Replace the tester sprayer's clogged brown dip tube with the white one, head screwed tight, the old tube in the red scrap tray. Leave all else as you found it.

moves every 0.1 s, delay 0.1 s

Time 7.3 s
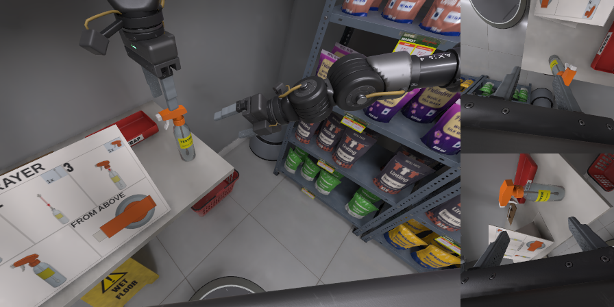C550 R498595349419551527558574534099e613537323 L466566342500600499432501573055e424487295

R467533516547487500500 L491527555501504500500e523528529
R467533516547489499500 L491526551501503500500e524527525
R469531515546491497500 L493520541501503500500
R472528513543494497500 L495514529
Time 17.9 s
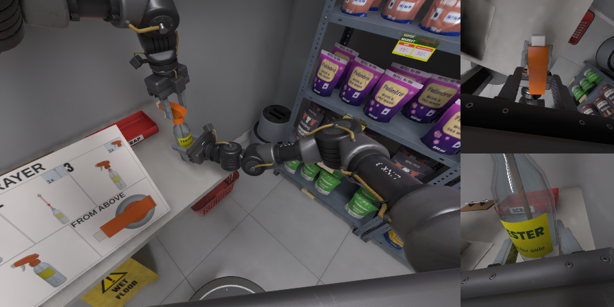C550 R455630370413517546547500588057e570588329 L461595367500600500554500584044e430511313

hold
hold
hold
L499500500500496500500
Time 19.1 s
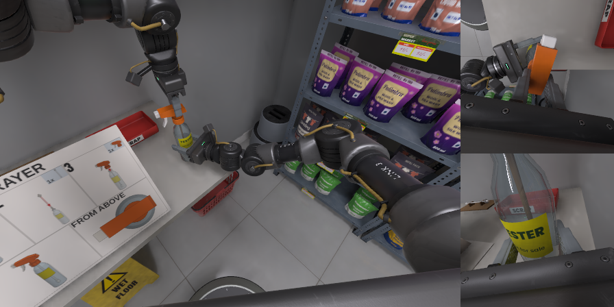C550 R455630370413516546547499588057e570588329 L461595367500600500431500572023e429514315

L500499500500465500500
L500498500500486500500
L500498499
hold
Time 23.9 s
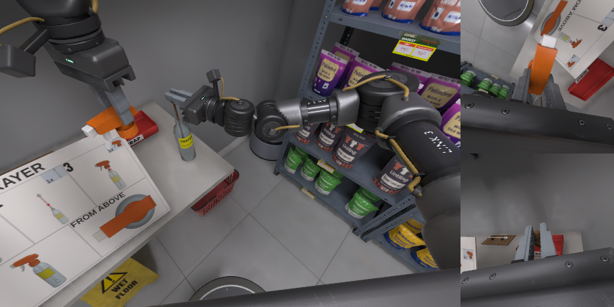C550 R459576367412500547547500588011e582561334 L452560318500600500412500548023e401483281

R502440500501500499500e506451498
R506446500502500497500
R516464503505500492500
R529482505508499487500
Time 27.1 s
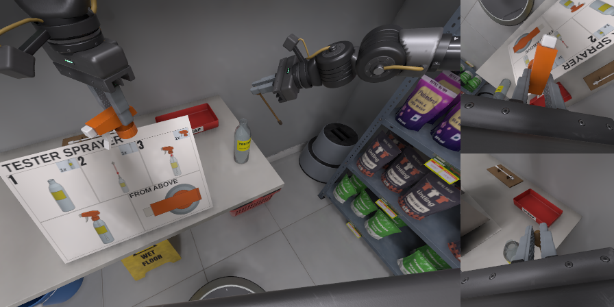C550 R519580376423550539526470592011e622529314 L452560318500600500412500547023e400483281

L499499499 B515501584
B515501586
B515501588
B515501587
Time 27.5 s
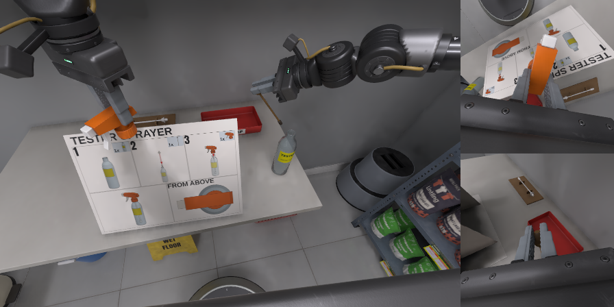C550 R519580376423550539526470592011e622529314 L451560318500600500412500547023e400483281

B515501584
L500500499 B515501583
B514501580
B513501573
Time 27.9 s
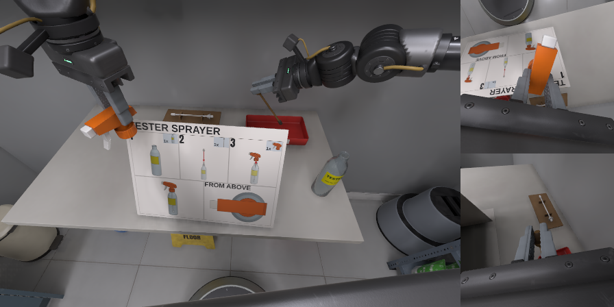C550 R519580376423551538526470592011e623529314 L451560318500600500412500547023e400483281

B512501569
L501499499 B511501563
B510501556
R501500499 B508501547
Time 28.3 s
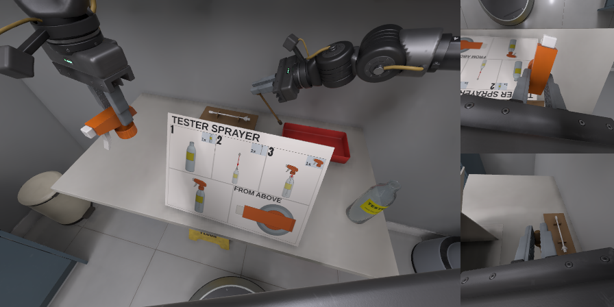C550 R519580376423551539526470592011e625528311 L452560318500600500412500547023e402483282

B507501540
B506501532
R501499499 B505501524
L501500500 B502500514
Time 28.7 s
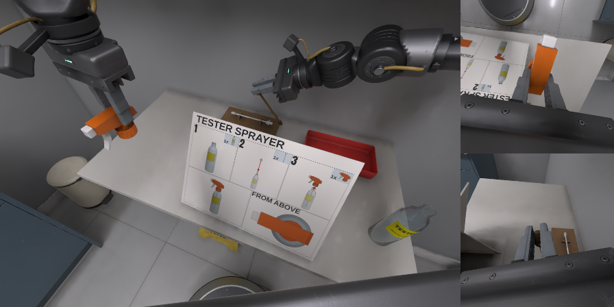C550 R519580376423551539526470592011e623529314 L452560318500600500412500547023e400483281

R502499500 L502500500500501500500
R503499499
hold
hold
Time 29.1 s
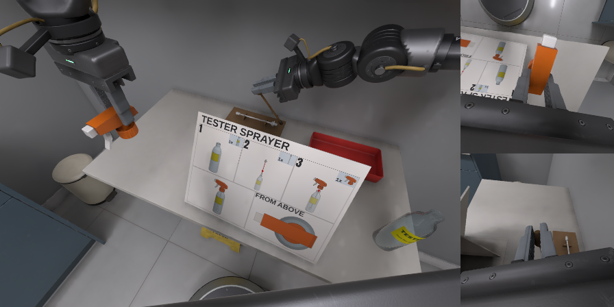C550 R519580376423550539526470592011e623529314 L452560318500600500412500548023e400483281

hold
hold
hold
hold
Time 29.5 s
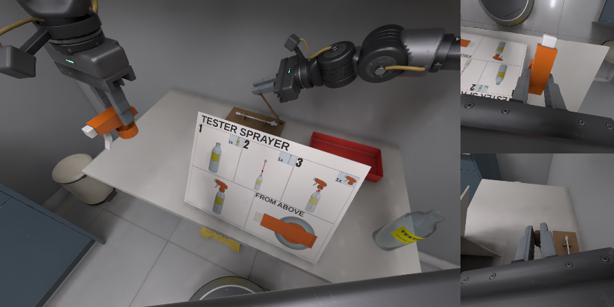C550 R519580376423551539526470592011e623529314 L452560318500600500412500548023e401483281

R502501499
R508506500500500498500
R517513500499501496500
R530521500497502494500
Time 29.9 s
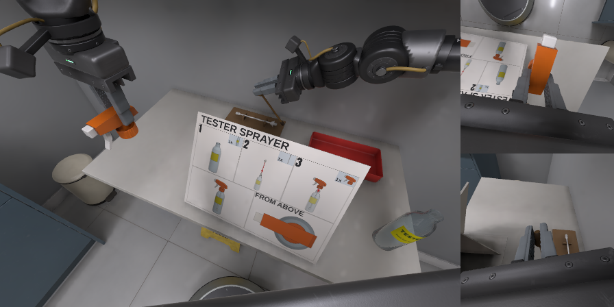C550 R521582376424552539526470592011e624529314 L452560318500600500412500548023e401483281

R540527499496502491500
R550531500494503488500
R555531501492504486500
R557531501489506484500
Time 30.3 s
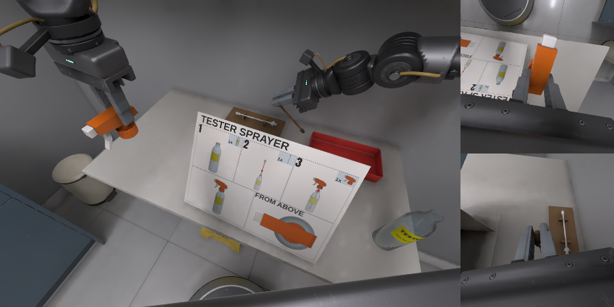C550 R541594376435566537525473593011e630530308 L452560318500600500412500548023e400483281

R558531501487507482500
R557533500485508480500e496497503
R556535499484508479500e490501510
R553538498483509479500e484504516
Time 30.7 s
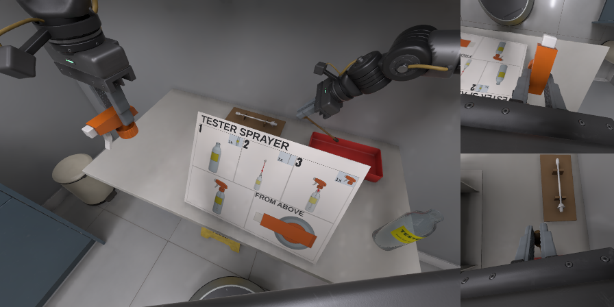C550 R565608376458587527530485594011e630529309 L452560318500600500412500548023e401483281

R550539497483509479500e479506520
R544541495483508479500e474507523
R538538494485507481500e474515524
R529532494488505484500
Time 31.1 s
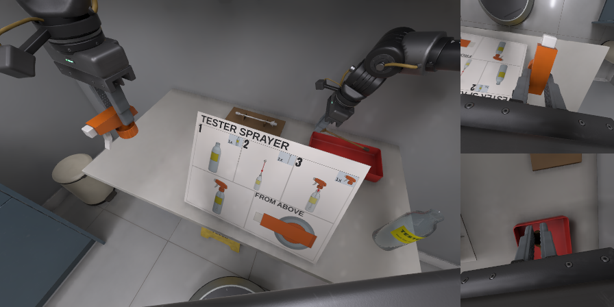C550 R583623374486598510537497593011e621533317 L452560318500600500412500548023e401483281

R520524495491504488500
R511513497495502493500
hold
hold
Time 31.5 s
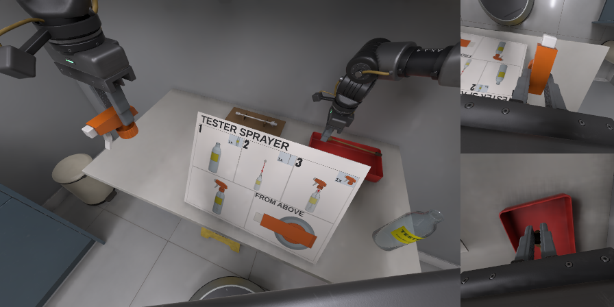C550 R589630373496600501541500591011e616536321 L452560318500600500412500548023e401483281

hold
hold
R500507500
R499514500500499500500
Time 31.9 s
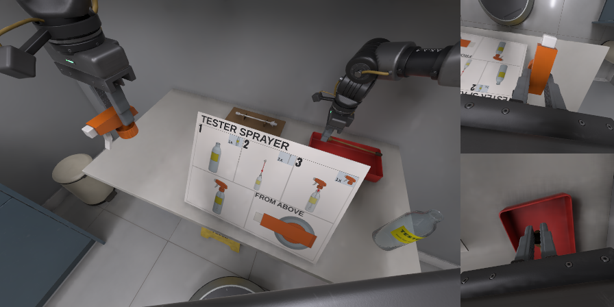C550 R589630373496600502541500591011e616536321 L452560318500600500412500548023e400483281

R499523499
R498527500500498500500
R499527500e500523503
R500523500
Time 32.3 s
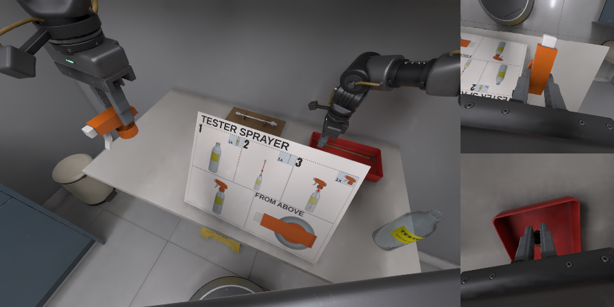C550 R588640373497600501538500592011e615543323 L452560318500600500412500548023e400483281

R500517499
R500511500
hold
R500502500501500500515
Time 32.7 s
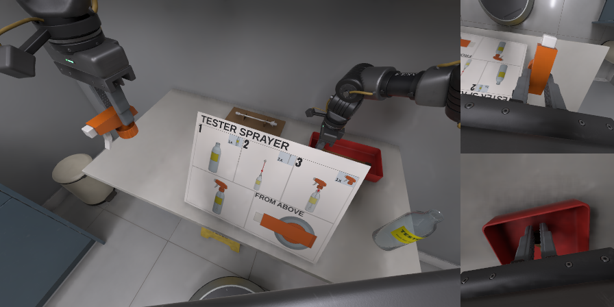C550 R588646373496600501539500592011e615547323 L452560318500600500412500548023e400483281

hold
hold
hold
hold
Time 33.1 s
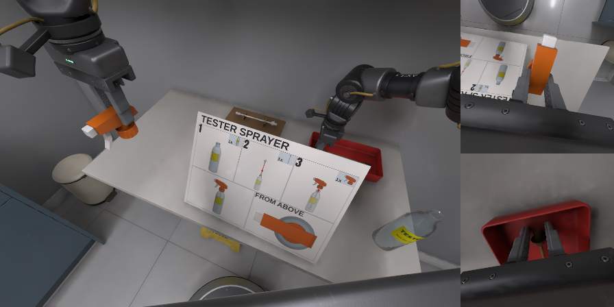C550 R588646373496600502538499592026e615547323 L452560318500600500412500548023e400483281

hold
R500493499
R500484500500501500500
R498472501500504500500
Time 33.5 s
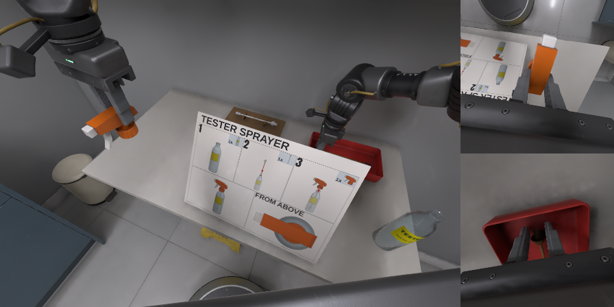C550 R588643373496600502539499592026e616546322 L452560318500600500412500548023e400483281

R495465503500509500500
R488464508501519501500
R481469513503531501503
R477478517503543501500
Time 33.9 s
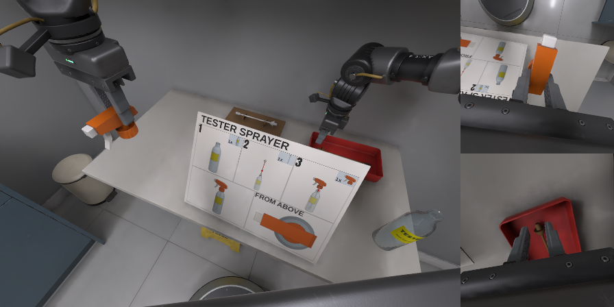C550 R584630376496600505561498579029e615539322 L452560318500600500412500548023e400483281

R476486518504550502500
R477492517505554503500
R481496514505555504504e486499507
R483499512505555505500e486500507
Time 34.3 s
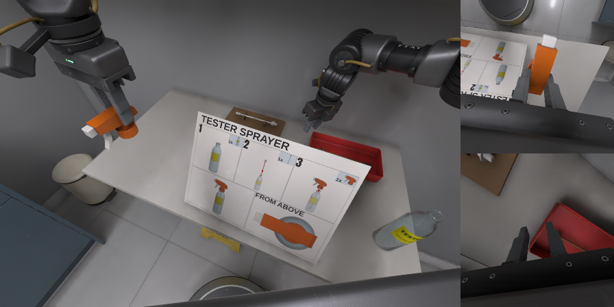C550 R576626382499599512596498527033e610540325 L452560318500600500412500548023e401483281

R485501512506555506500e488503506
R485504512506556507500e488512507
R486505512507555507503e487512507
R484506513507554507500
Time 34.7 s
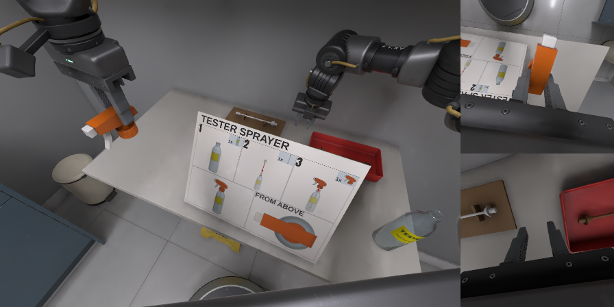C550 R570626387503598519587507452036e605542328 L452560318500600500412500548023e401483281

R483506514508554508500e479509509
R480505516509554509500e476508509
R477505518509553510503e472509509
R475505519509551510500e467511509
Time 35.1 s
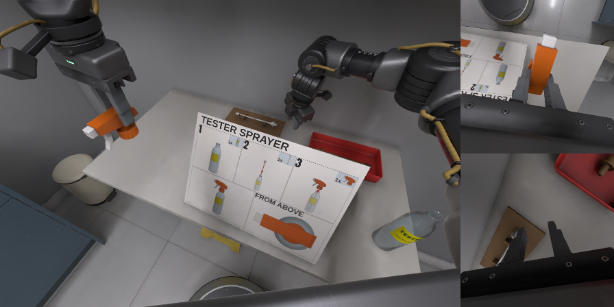C550 R561629394509596527520524405039e593548332 L452560318500600500412500548023e400483281

R475503520509547510500
R478501517508538508500
R484501513506527506500
R492501507504515503500
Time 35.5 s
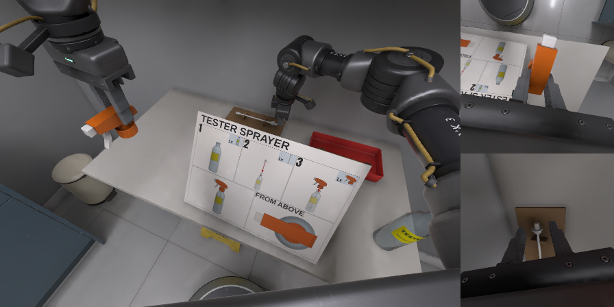C550 R552630401514594530465533412039e580551335 L452560318500600500412500548023e401482281

hold
R500499500
hold
hold
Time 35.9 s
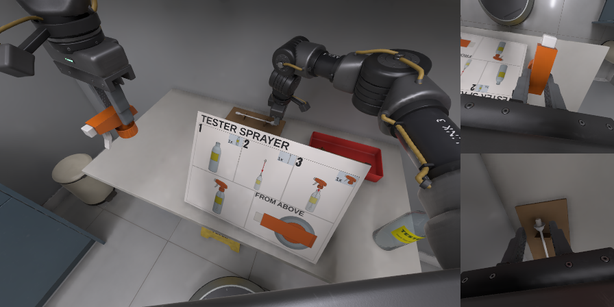C550 R551630402515594531460534415039e579552335 L452560318500600500412500548023e400483281

hold
R500506503
R501513505500500500496
R502521508
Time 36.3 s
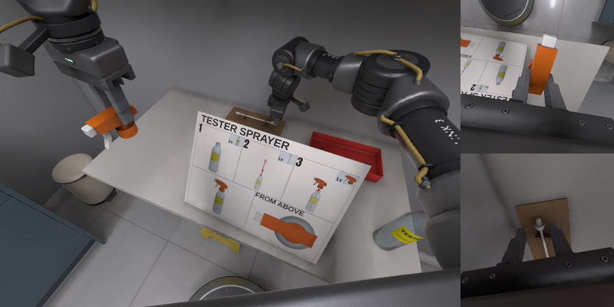C550 R551632403515594531461534415039e578553336 L452560318500600500412500548023e401483281

R502525509500500500489
R502524509
R502520507501499500496
R502513505
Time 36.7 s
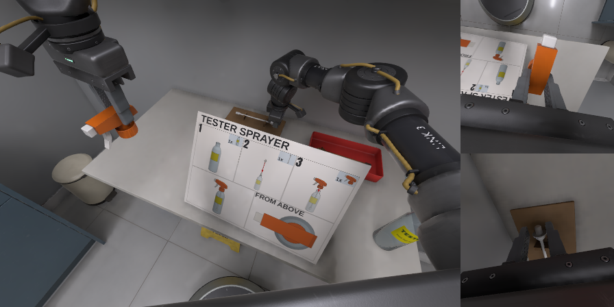C550 R552641406515594531461534415024e574558336 L452560318500600500412500548023e401482281

R501508502
R500503501
hold
hold
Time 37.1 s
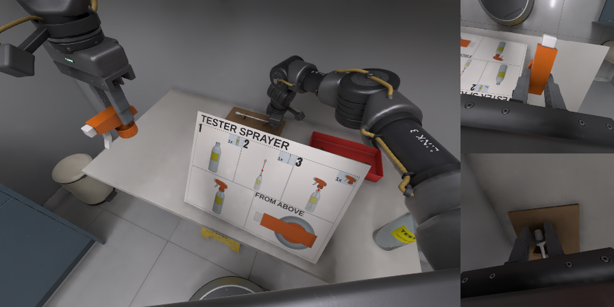C550 R553644407514594532461535415024e573561336 L452560318500600500412500548023e401483281

R500500500500500500485
hold
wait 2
R500499500
R500496499
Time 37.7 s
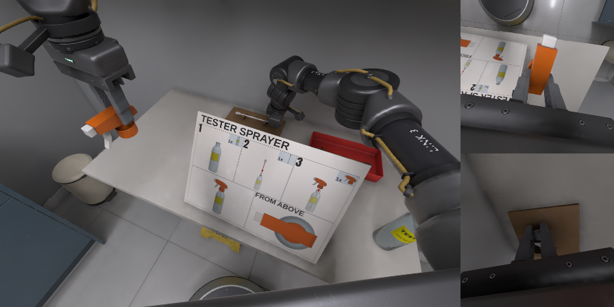C550 R553644407514594532461535415011e572561336 L452560318500600500412500548023e401483281

R500491499
R500483500
R499476500500499500500
R495469500502495499500
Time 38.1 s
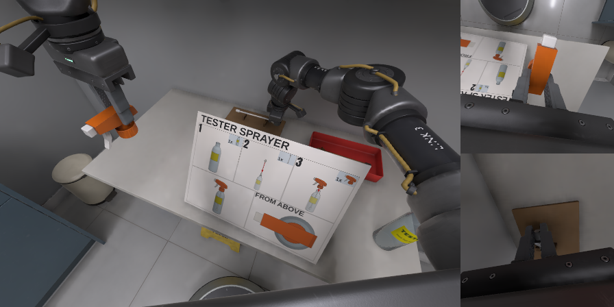C550 R552638407514594532462535414011e574557336 L452560318500600500412500548023e401483281

R489465501504489498500
R482464502508480497500
R475464502511473495500e521476497
R470464503514469492500e518476496
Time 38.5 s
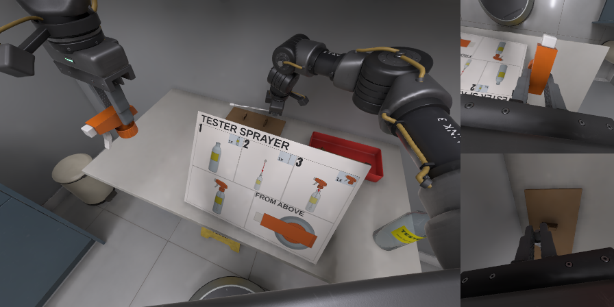C550 R547625407510590541480543412011e579551335 L452560318500600500412500548023e401483281

R467465503516468490500e513476496
R467468502516469489500e510483497
R470471502515472489500e507484497
R476476502512478491500
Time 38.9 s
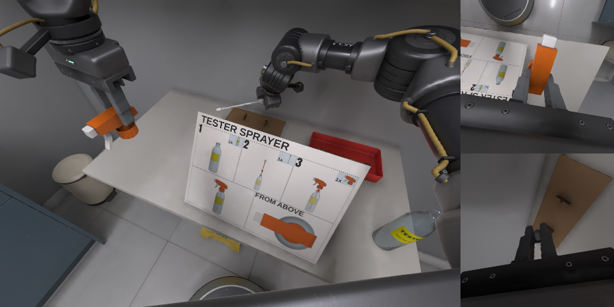C550 R533611409498577564529562427011e585540334 L452560318500600500412500548023e401483281

R484482501509485493500
R491491500505492496500
hold
hold
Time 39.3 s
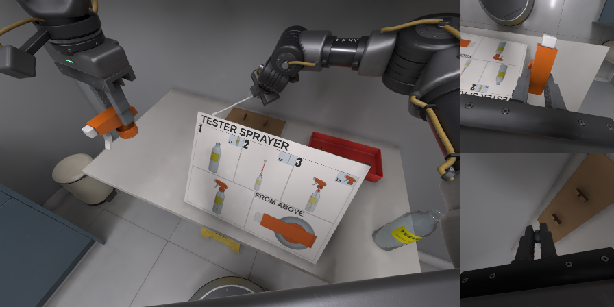C550 R528606409493571570543565437011e585538333 L452560318500600500412500548023e401483281

R500500500
hold
B500500498
B499500492
B497500483
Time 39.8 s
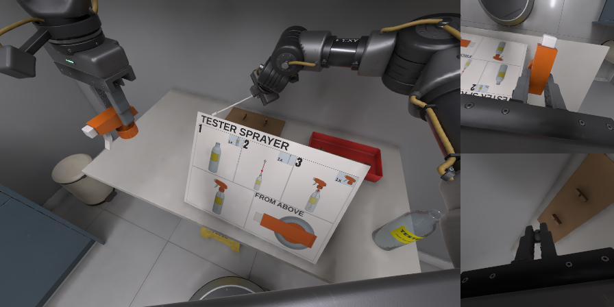C550 R528606409493572570543565437011e585538333 L452560318500600500412500548023e400483281

R501500500 B495500474
R503500499 B493500465
L502499499 B492500456
B491500448
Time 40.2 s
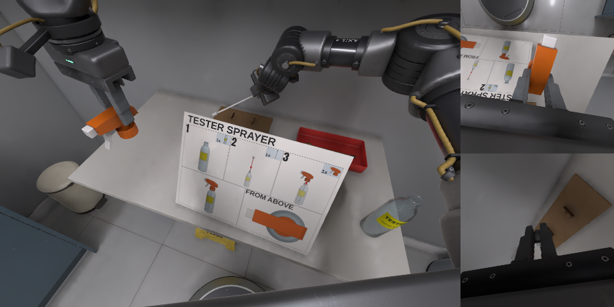C550 R529606409494572569543565437011e584538335 L452560318500600500412500548023e400483280

R501499500 L502500500 B489501442
R501500500 B488501435
B487501430
B486501426
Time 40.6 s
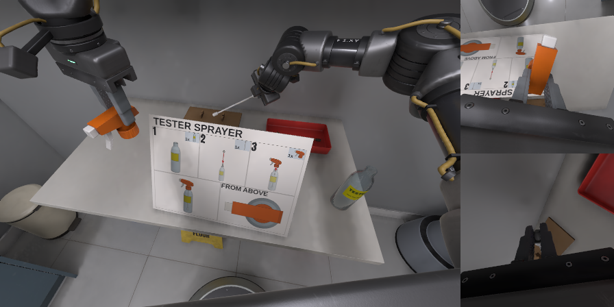C550 R529606409493572570543565437011e583538335 L452560318500600500412500548023e399483279

R501499499 B485501420
L500499499 B485501416
B485501415
B484501414
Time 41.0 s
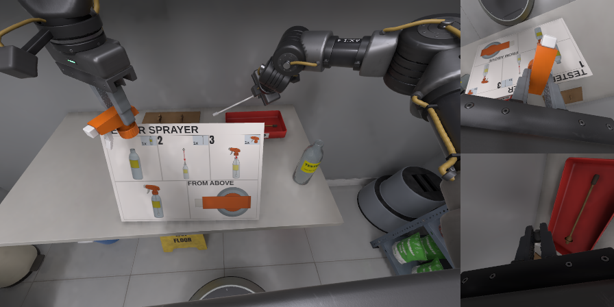C550 R529606409493572569543565437011e586538333 L452560318500600500412500548023e401483281

B484501413
B484501415
B485501416
B485501419
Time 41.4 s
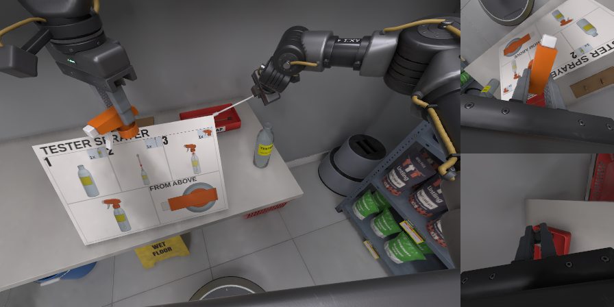C550 R529606409493572569543565437011e582538336 L452560318500600500412500548023e399483279

B486501423
B487501428
B488501434
B489501440
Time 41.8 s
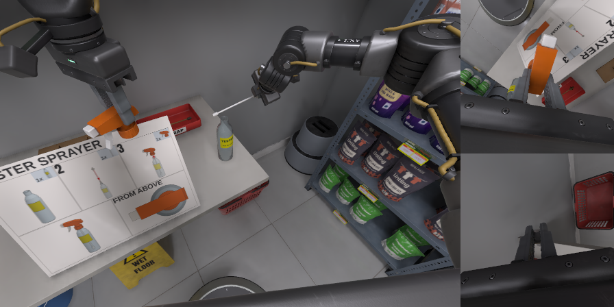C550 R529606409493572570543565437011e586538333 L452560318500600500412500548023e401483281

R499500500 B490501448
R498500500 B491501455
B493501463
B495501472
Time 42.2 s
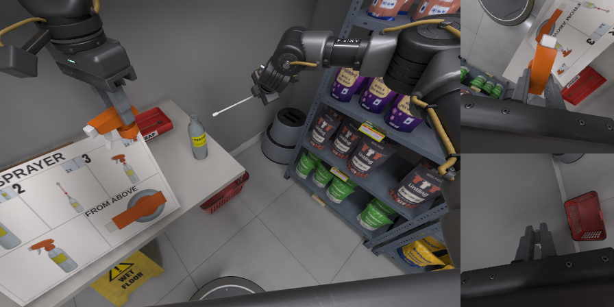C550 R529606409493572570543565437011e584538335 L452560318500600500412500548023e400483280

R498500500 L498500500 B497500481
L498500500 B498500491
R497500501
R498499500
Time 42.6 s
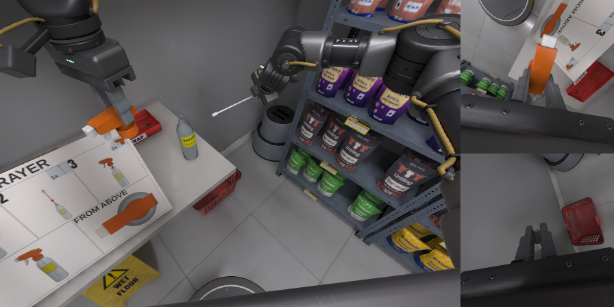C550 R528606409493572570543565437011e585538333 L452560318500600500412500548023e400483281

hold
hold
R501500500
hold
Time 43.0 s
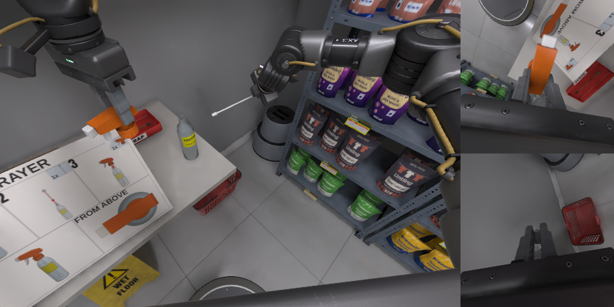C550 R528606409493572570543565437011e585538333 L452560318500600500412500548023e401483281

hold
R499499499500499500500
R494494495502494498500
R487486490505488497500
